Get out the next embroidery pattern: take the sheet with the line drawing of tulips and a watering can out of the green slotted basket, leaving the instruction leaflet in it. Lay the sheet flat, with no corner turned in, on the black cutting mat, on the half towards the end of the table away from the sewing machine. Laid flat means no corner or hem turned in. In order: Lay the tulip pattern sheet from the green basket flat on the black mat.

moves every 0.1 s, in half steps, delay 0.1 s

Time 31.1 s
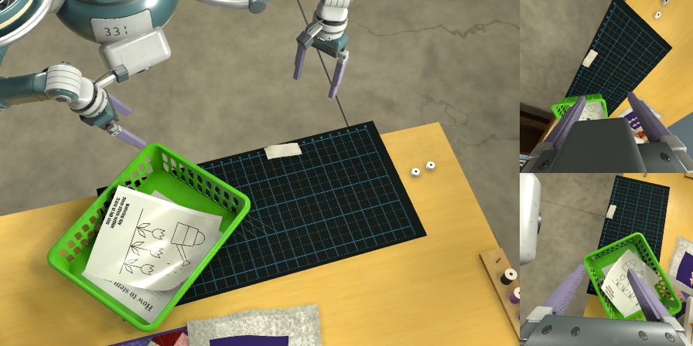C559 R434787451539590520542501409080e359752451 L529783478489597479581496442080e528740544

hold
R500494500 L500494500e500496500
R500482500e500482500 L500482500e500482500
R500466500e500466500 L500466500e500466500
R500454500e500456500 L500454500e501462497
R500448500e502452499 L500448500e503466493
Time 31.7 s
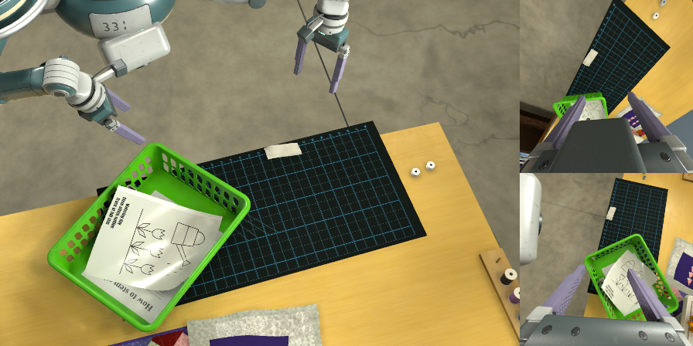C559 R434781451539590520542501409080e359748451 L529778478489597479581496442080e528737544

R500450500e502454499 L500450500e501464494
R500456500e500458500 L500456500e501460497
R500460500e500460500 L500460500e500460500
R500460500e500460500 L499460498e500458500
R500468500e498462501 L500468500e499450506
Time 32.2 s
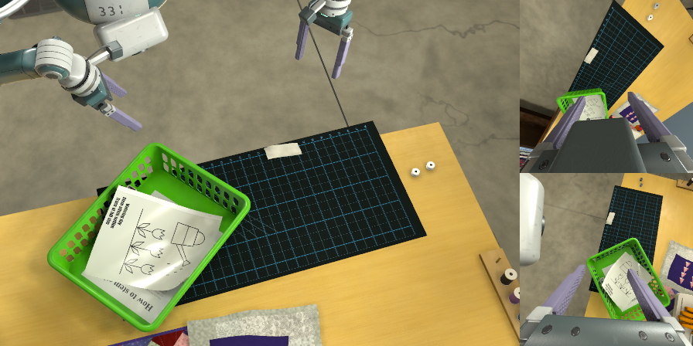C559 R434769451539590520542501409080e360736451 L529765478489597479581496442080e528727543

R500484500e498476501 L500482500e497458507
hold
hold
R500498500
hold
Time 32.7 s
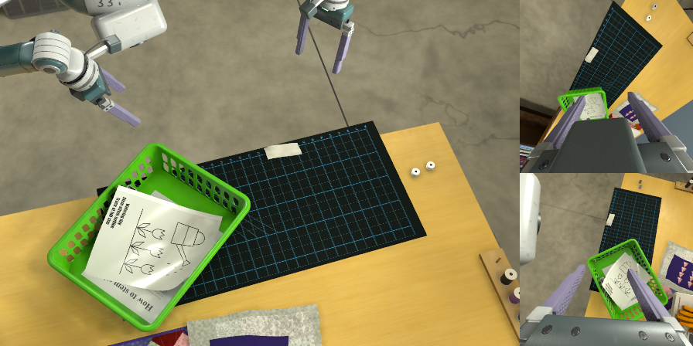C559 R434766451539590520542501409080e359731451 L529762478489597479581496442080e528719544

L500500500500500500493
R499500496500502500500 L498504497499504498500
R498500489502504499500 L492510495496510498500
R496500491503504501500 L492510495496510498500
Le503508498
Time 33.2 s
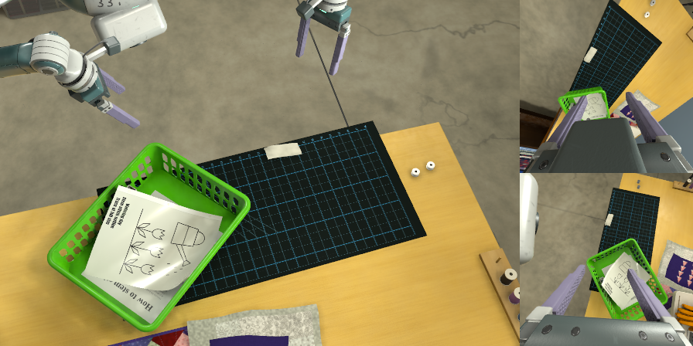C559 R433766450540590520541502409080e359731451 L528763478490597478579494439073e528718544

hold
Le504512495
hold
hold
hold
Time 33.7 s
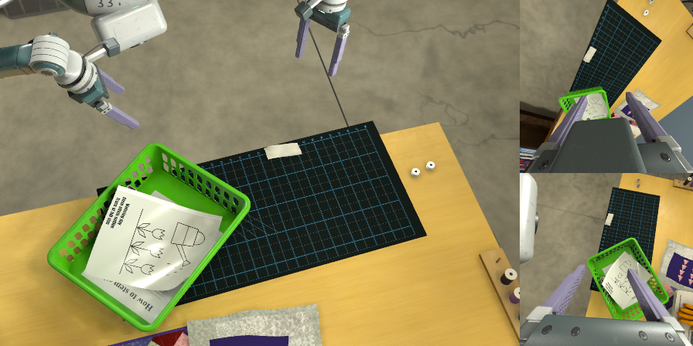C559 R433766450539590520540503409080e359731451 L528764478490597478578494438073e528720544

Le502504499
hold
hold
Le502502499
hold
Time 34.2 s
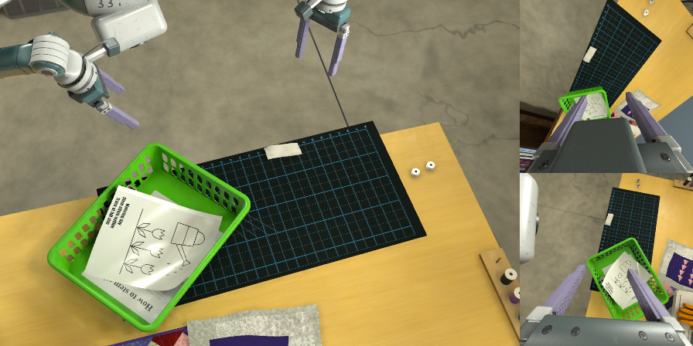C559 R433766450539590520540503409080e359731451 L528764477490597478578494438073e528721544

Le502500499
Le502500499
Le502502499
Le502502499
Le502500499
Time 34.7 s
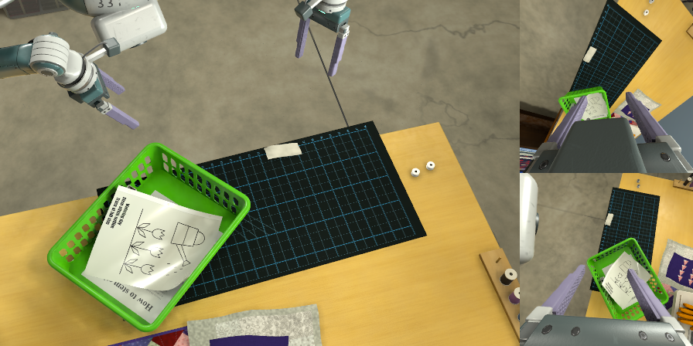C559 R433766450539590520540503409080e359731451 L528764477490597478578494438073e528721544

Le502500499
Le502502499
R501500497500502500500 L497504499499502498482e502502499
R495500482502508499500 L485518491494518494500e501500504
R500500500500500500500 L500500500500500500463
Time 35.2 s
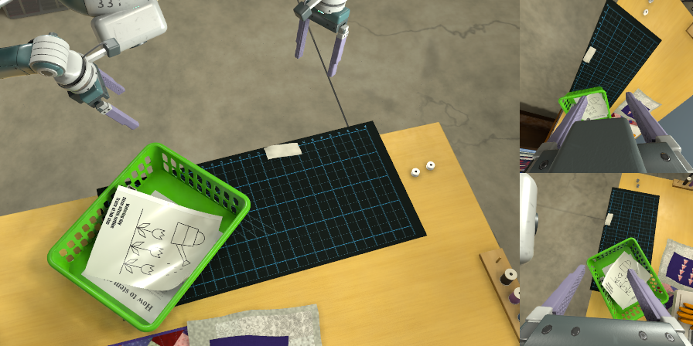C559 R433766449540590520539503408080e359731451 L528764477490597477577493436073e528722544

hold
hold
hold
hold
L500502500500500500486
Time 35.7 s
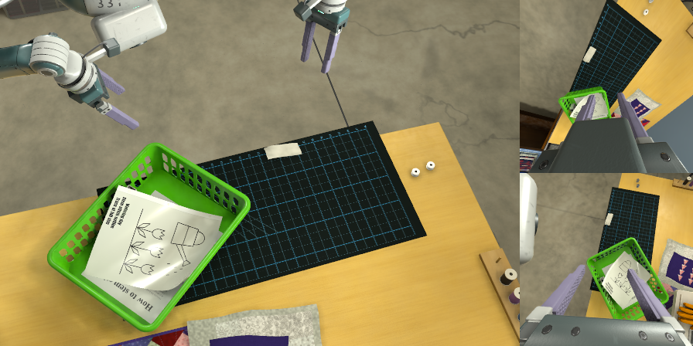C559 R433766450539590520540503408080e359731451 L528764477490597478578494437037e528722544

R498500494500502500500 L501510497499504498500
R496500486503506501500 L502520496498510497500
R491502475504512499500 L506538491495518496500
R486504464506518501500 L506556487493528493500
R480504451507524500500 L500572481490540488500
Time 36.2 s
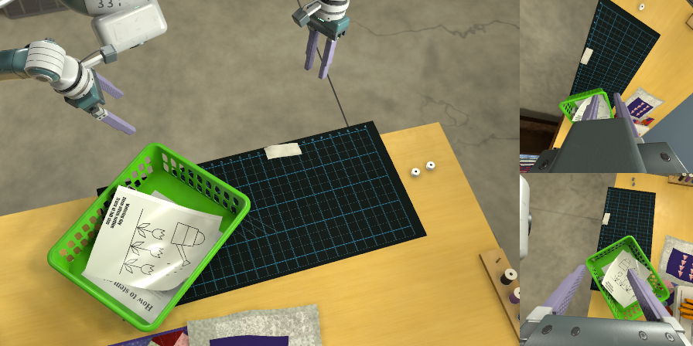C559 R432766446541589519534505406080e358731452 L529770476490597476571490430028e528722544

R474504441508530502500 L492580477487550484500
R469506437508532502500 L476580475484558482500
R465508439508530502500 L462574470481564479500
R467508450506526501500 L445566471479566475500
R474504460504522502500 L434558471480568473500
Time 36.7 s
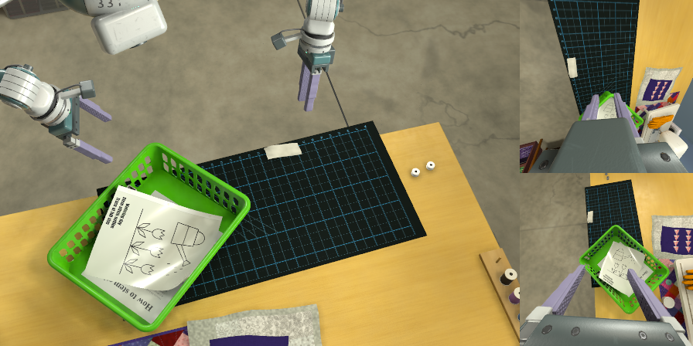C559 R424768431544588515509513401080e355731452 L523790469492594468525471408028e528724544

R481504471503516501500 L426552474480570470500
R486502483 L424550475479570468500
R493502493500504500500 L424550478481568467500
R499500498 L422548479482568464500
L420548480482568464500
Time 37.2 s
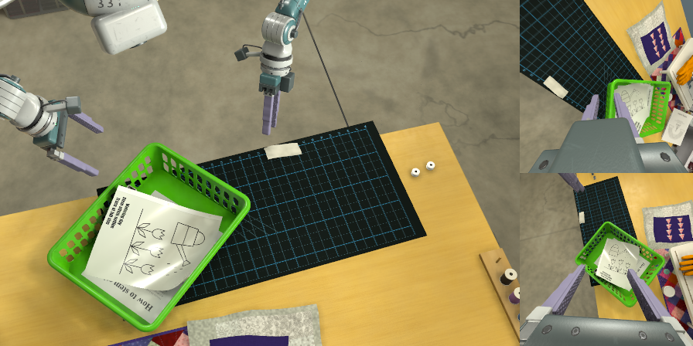C559 R420768425545588512498515401080e353731453 L503805463494590456457458420028e529732538

L420548483482566462500
L418546484483566459500
L419542486484566458500
L418542487483566456500
L415544491485564455500e462562456
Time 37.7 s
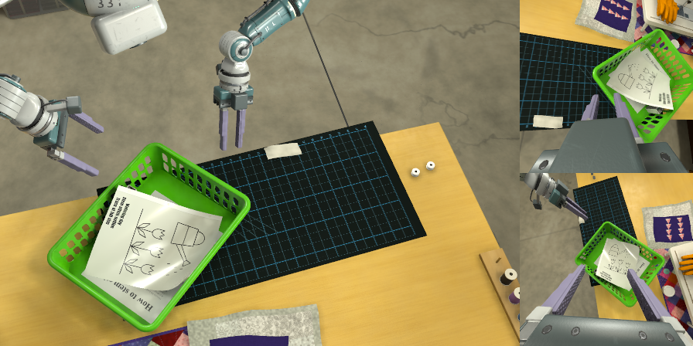C559 R421768425545588512499515401080e353731453 L481817458495584446408475470028e524748528

L417546494487562454500
L417548494488560455500
L413550499489560454500
L413544502488560453500
L410534504489562450500
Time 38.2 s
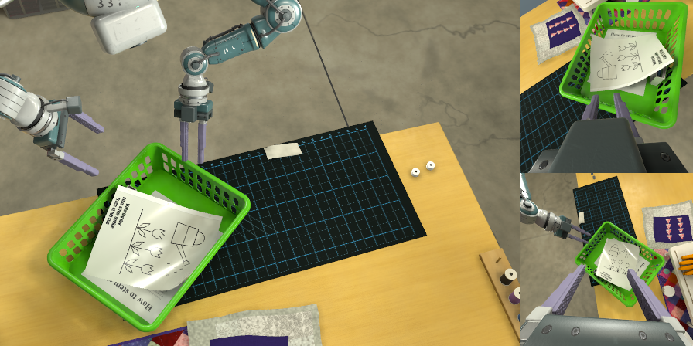C559 R420768425545588512499515401080e353731453 L458830457497579439405516526028e511765516

L406526506491562449500e425532446
L408518502493556452500e423522447
L414516496494550458500e420516454
L425518487497540466500
L437520476498528475500
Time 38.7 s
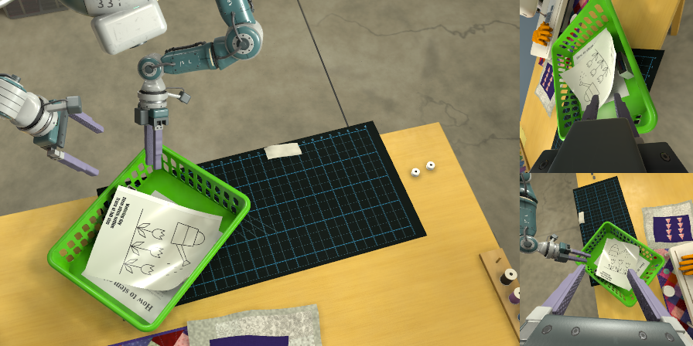C559 R420768425545588512499515401080e353731453 L435836457497575434444554564028e491773504

L453518471498516487500
L466516470499506496500
L483512478
L489508486
L496504493
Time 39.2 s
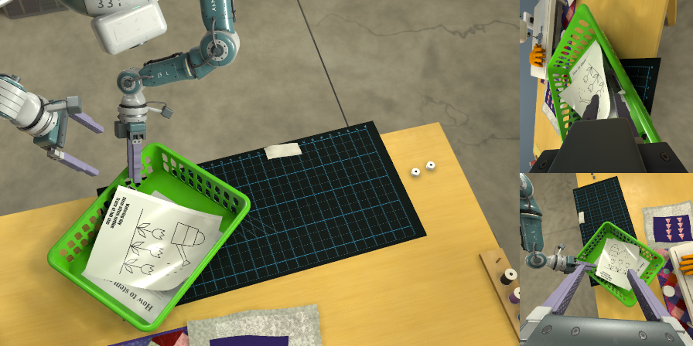C559 R420768425545588512499515401080e353731453 L425840450498575434456559568028e477774499

hold
hold
L497502495
L492506488
L485508481
L480512477501500502500
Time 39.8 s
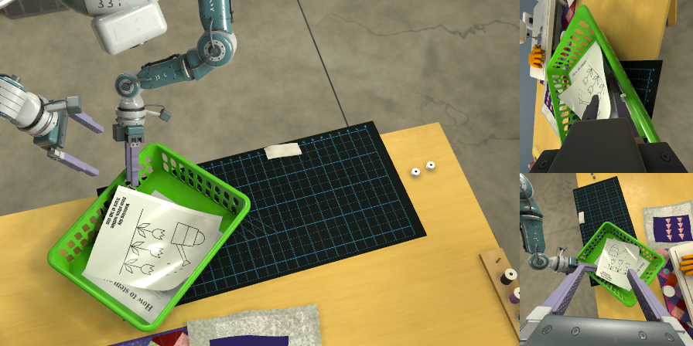C559 R420768425545588512499515401080e353731453 L424841448497575434456559568028e475774499

L478512474
L480512473499498503472
L483508478
L489506486
hold
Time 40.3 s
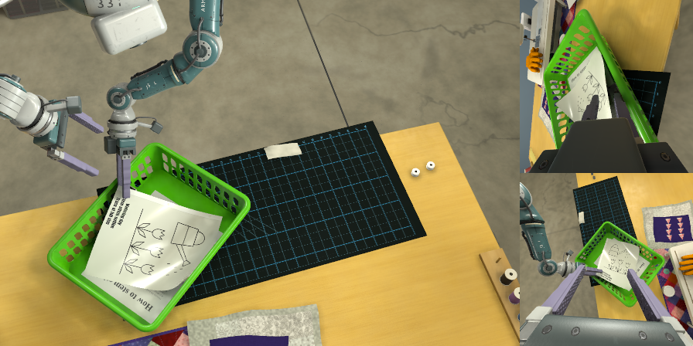C559 R420768425545588512499515401080e353731453 L419844442497575434454558568024e467773498

L499502498
L500500500
hold
hold
hold
L502492499
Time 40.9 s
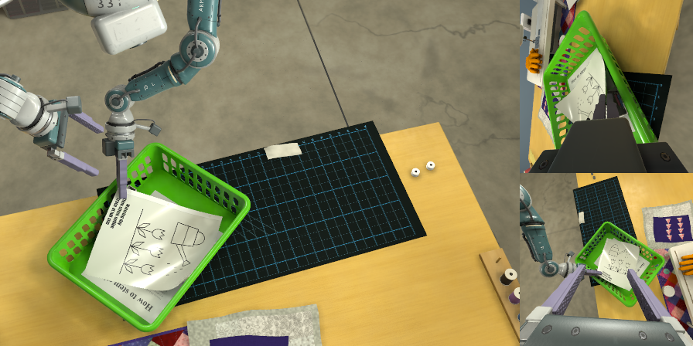C559 R420768425545588512499515401080e353731453 L418844441497575434454558568001e466773497

L505484497
L510470493
L515456493e530484480
L524442489501498497500
L531432485
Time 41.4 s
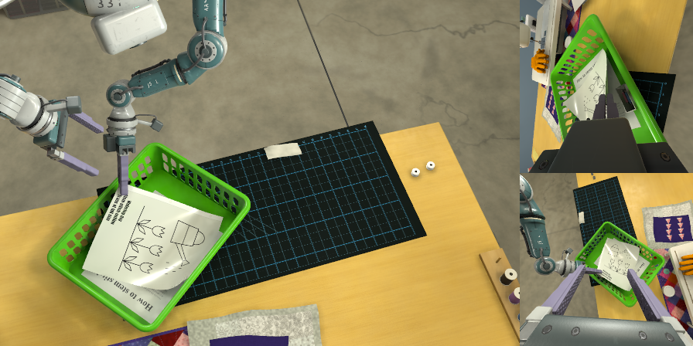C559 R420768425545588512499515401080e353731453 L420837440497575434454558568001e471772495

L541430478502496499500
L549430473501494497500
L559430469501494497500
L560430468501494497500e552458481
L559426469501496497500
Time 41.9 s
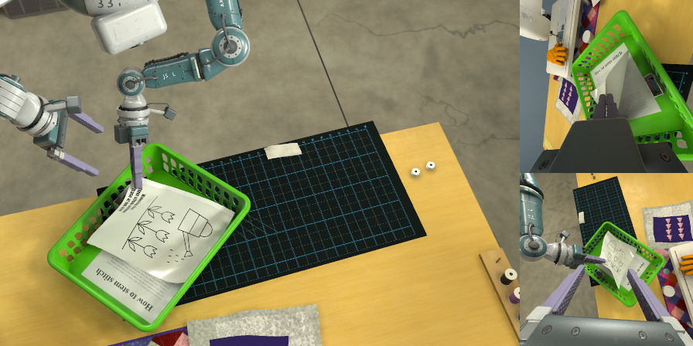C559 R420768425545588512499515401080e353731453 L433818434501576435453558567001e483764490

L554420472501496497500
L544414479501496497500
L530408483
L520402487
L518398491500496500500
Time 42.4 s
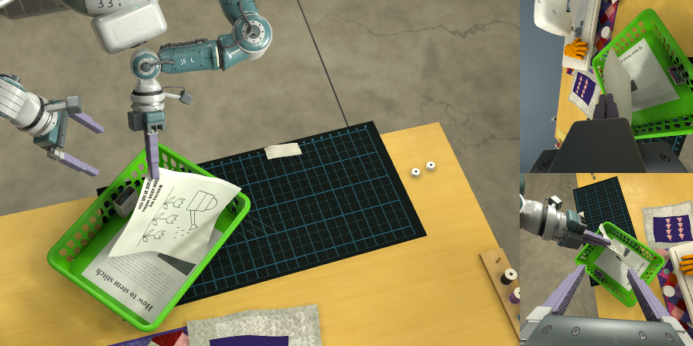C559 R420768425545588512499515401080e353731453 L445795428504576435452558566001e494752486

L515396493e506444480
L512400492501498497500e501444480
L512410492501498497500e499448484
L508426495
L507446496500498500500
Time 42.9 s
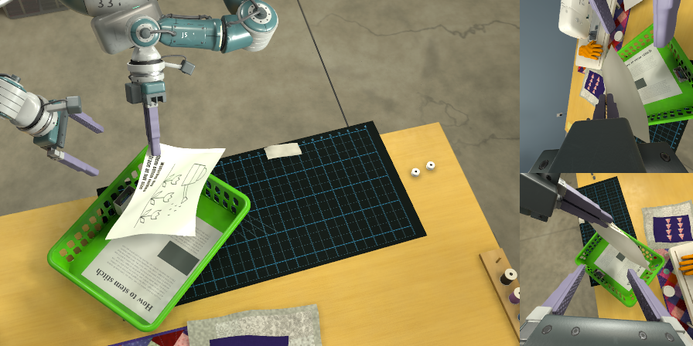C559 R421768425545588512499515401080e353731453 L448769426506576435451559565001e496738481

L505468497
L502486499
hold
hold
hold
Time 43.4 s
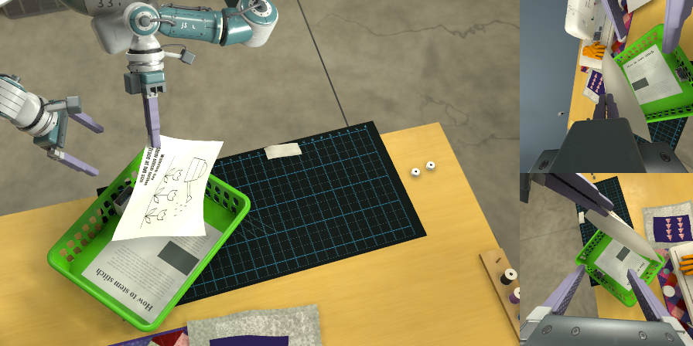C559 R420768425545588512499515401080e353731453 L449763426506576436451559565001e496734480

L508504502500498500500
L521506503
L539512505500496500500
L556518509500494500500
L575524513502492499500
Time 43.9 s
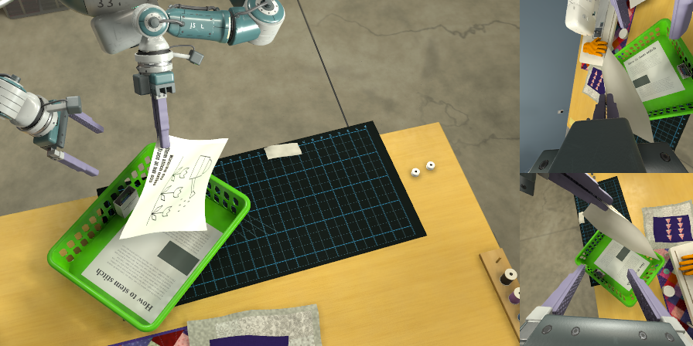C559 R420768425545588512499515401080e353731453 L455765427508576436450559563001e499735482

L589526516502490499500
L600526518500488500500
L605524518499488498500
L606516520499488498500
L606510520500488500500
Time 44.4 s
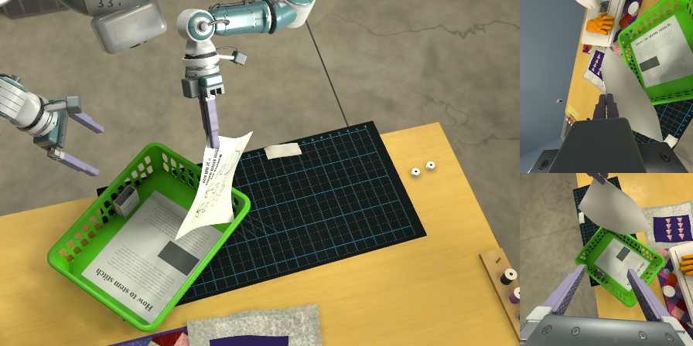C559 R420768425545588512499515401080e353731453 L479771431514576437444559559001e515738497

L607508519500488500500
L607506519500488500500
L606508520500488500500
L606514520502486499500
L605518518500488500500
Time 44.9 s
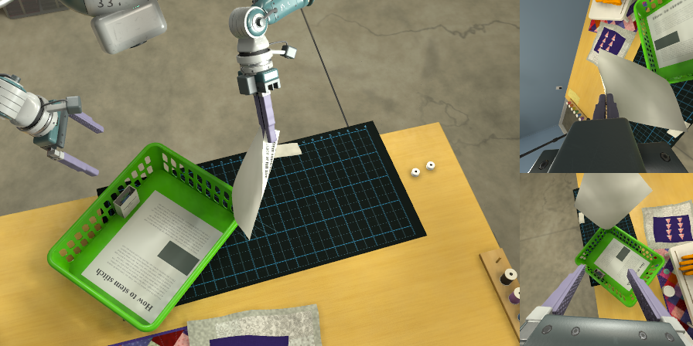C559 R421768425545588512499515401080e353731453 L508774436520576438438559552001e526735517

L606522520500488500500
L607526521499488498500
L603526519500488500500
L606524520500488500500
L605522518500488500500
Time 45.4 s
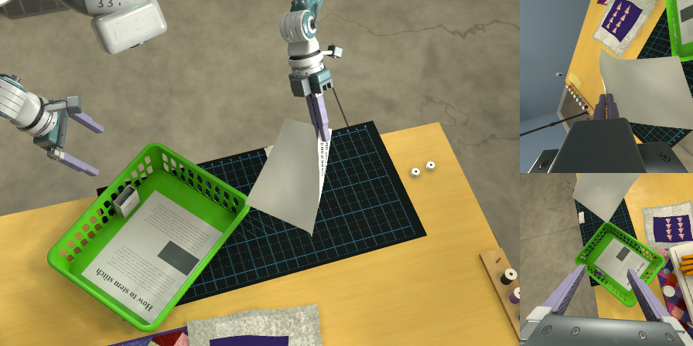C559 R420768425545588512499515401080e353731453 L536780441526576441433558546001e529732531

L601526520500488500500
L590528521499488498500
L566536521501490497500
L537544521501492497500
L506556520499496498500
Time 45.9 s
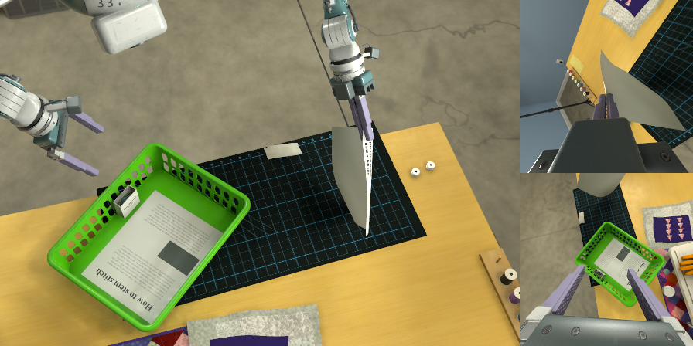C559 R421768425545588512499515401080e353731453 L558788447533576444429559539001e529731534

L479566523499498498500
L459574522
L449578521499500498500
L445580522
L441580524499500498500e495530492
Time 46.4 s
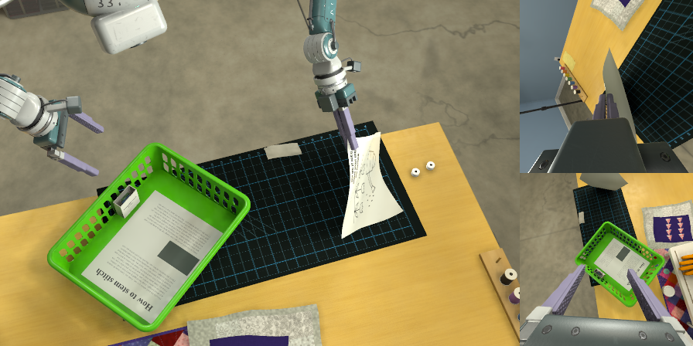C559 R421768425545588512499515401080e353731453 L550807452535575444430561538001e528735535

L443578523e492534488
L445578522499498498500e490542488
L446580523499498498500e485550488
L446580523498500497500
L448576522
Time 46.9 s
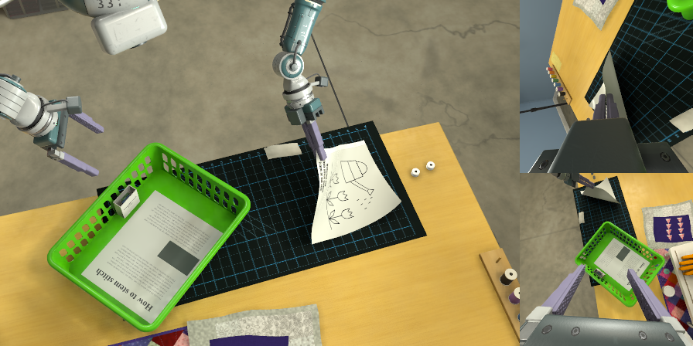C559 R420768425545588512499515401080e353731453 L535828459536574443431562537001e526745533

L449574521499500498500
L453570519
L456564517499500498500
L460558516499500498500
L465554516499500498500
